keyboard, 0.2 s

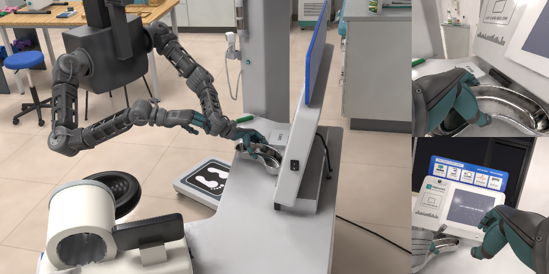R -85 793 1434, 62 76 19, 76 -52 -39, 47, tips 15 16 124, 21 78 125, 4 78 125, -12 79 122. L 131 999 1583, 51 77 -39, -60 -1 -80, 69, tips 15 -6 124, 21 -91 125, 4 -88 125, -13 -85 122. Base. Camera 1039, -4 50 87, 100 9 0

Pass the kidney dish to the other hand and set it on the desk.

R> d23 f19 w2 k2 q3 j1 L> a16 r10 s4 e5 x15 thumb 1 0 0
